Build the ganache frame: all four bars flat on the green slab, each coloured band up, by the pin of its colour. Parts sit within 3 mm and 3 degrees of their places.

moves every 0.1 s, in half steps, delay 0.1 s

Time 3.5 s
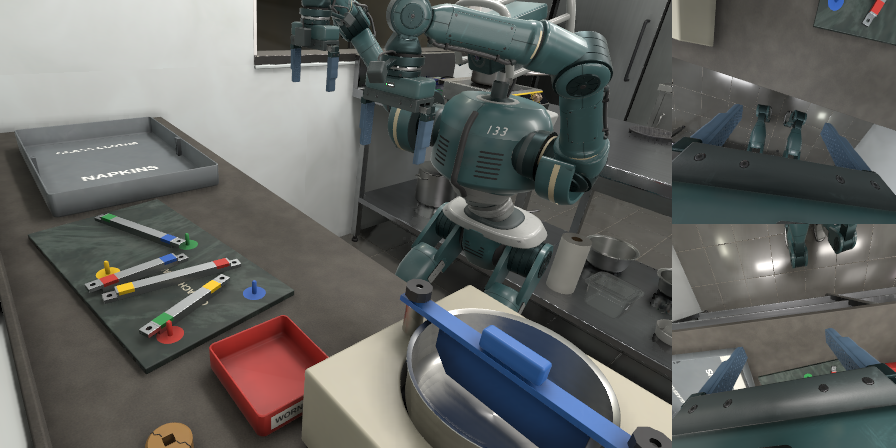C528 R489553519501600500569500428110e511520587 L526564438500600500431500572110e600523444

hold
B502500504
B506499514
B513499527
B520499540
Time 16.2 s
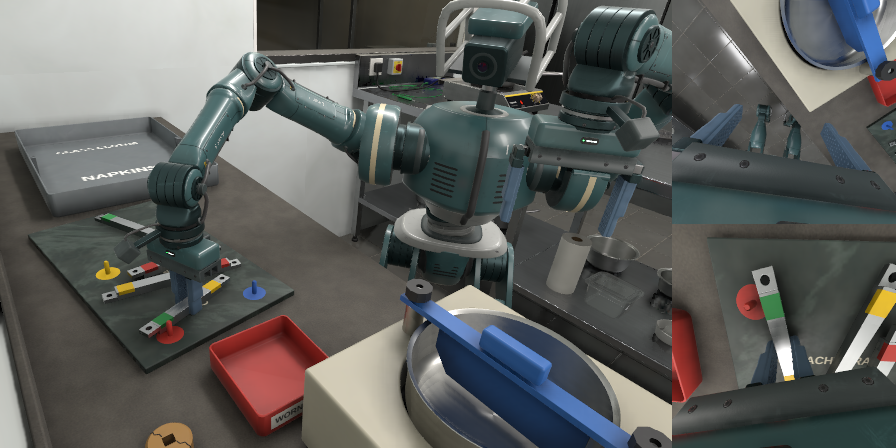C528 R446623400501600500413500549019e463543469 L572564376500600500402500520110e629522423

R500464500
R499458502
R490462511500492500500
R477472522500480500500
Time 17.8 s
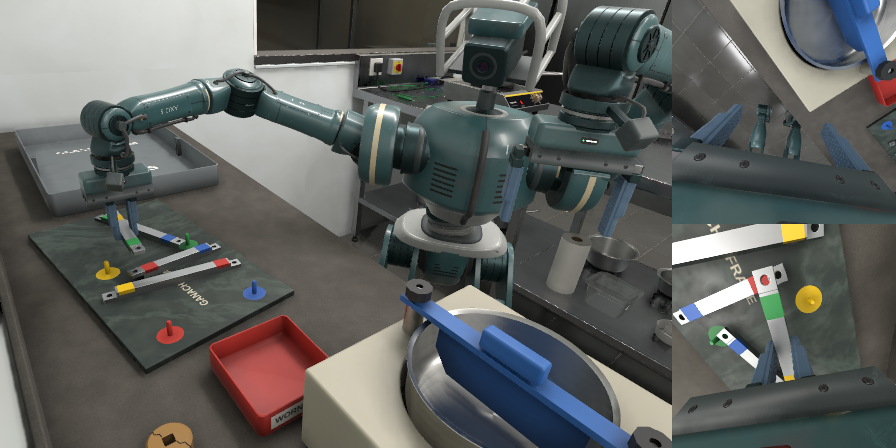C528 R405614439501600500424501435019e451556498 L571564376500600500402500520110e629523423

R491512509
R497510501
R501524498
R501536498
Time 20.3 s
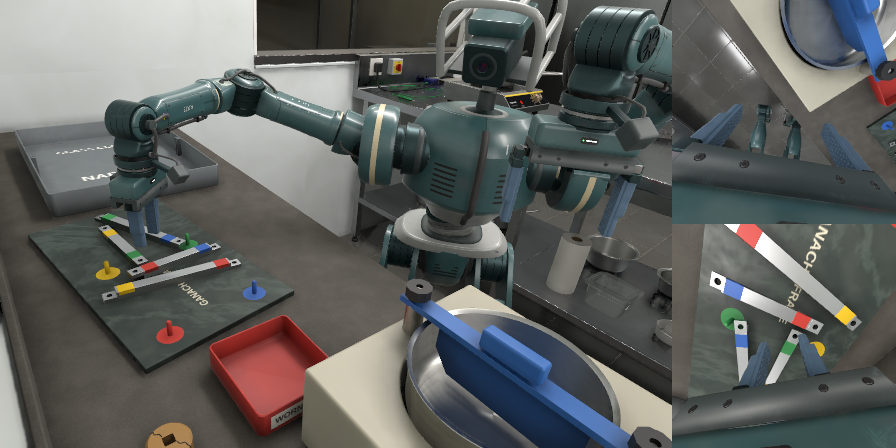C528 R423611430500600500504500400040e451554499 L571564376500600500402500520110e629523423

R575504455500420500500
R565508462500430500500
R545512474501452498500
R523514485501474498500
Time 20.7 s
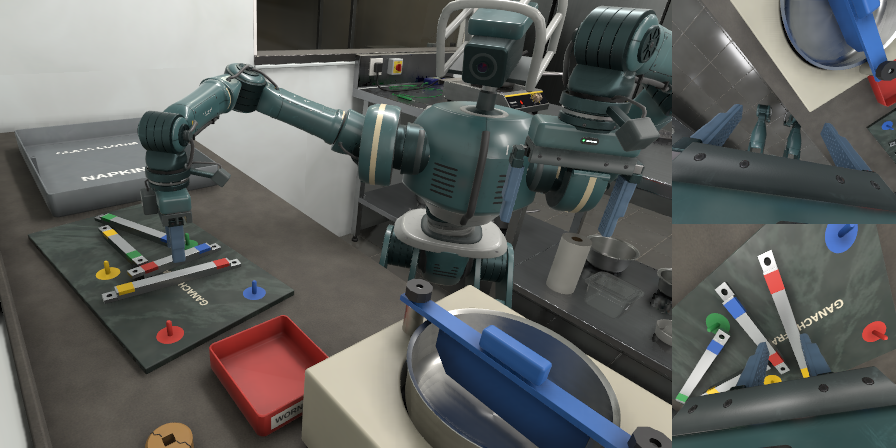C528 R437612422500600500552500414044e452551495 L572564376500600500402500520110e629523423

R509514496498490499500
R503510499
hold
hold
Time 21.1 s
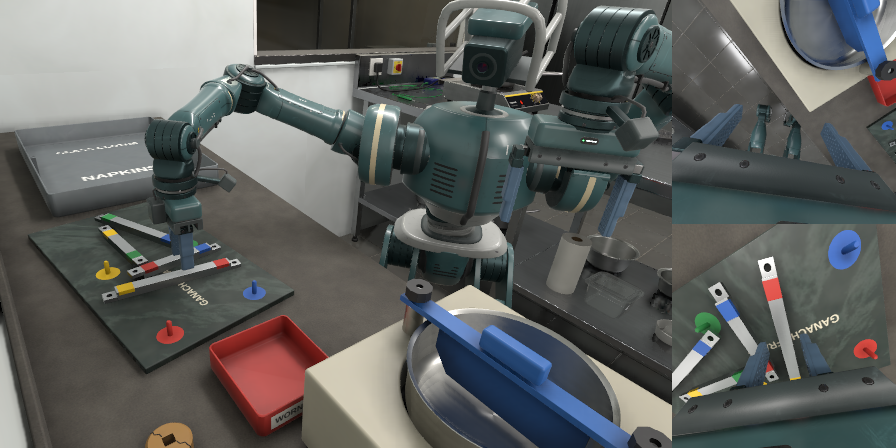C528 R438614421500600500556500417044e452552495 L571564376500600500402500520110e629523423

hold
R500510500
R500522500500500500494
R500536500
R500542500501500498485
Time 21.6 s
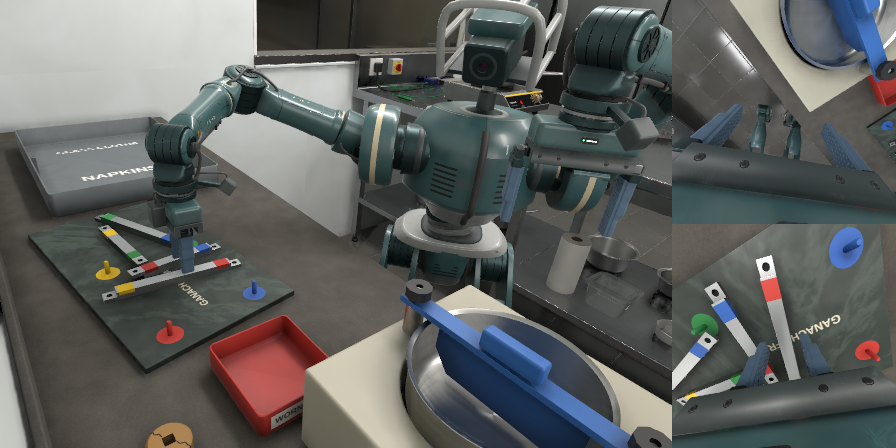C528 R438618421500600500555500417039e452553494 L572564376500600500402500520110e629523423

R500534500
R501520498500500500500
R500508500
R500502500
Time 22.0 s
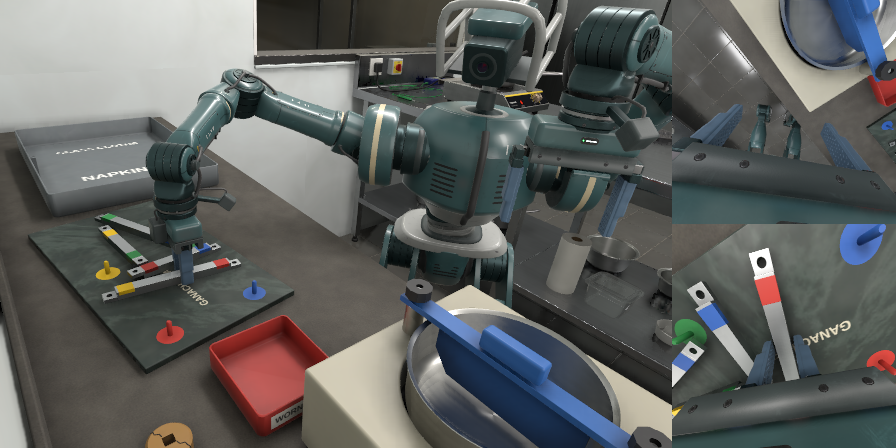C528 R438624421501600500555500417028e451554493 L571564376500600500402500520110e629523423

hold
R500500500500500500472
hold
hold
